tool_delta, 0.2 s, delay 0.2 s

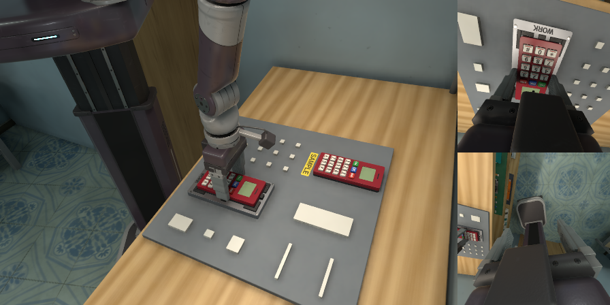R -501 286 377, 0 100 0, -100 0 1, 94. L -60 528 488, -1 100 -1, 46 1 89, 66. Base. Camera 572, -8 67 74, 99 12 0

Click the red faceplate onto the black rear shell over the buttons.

R500500500500500500500 L500501498500500500512 B500500500
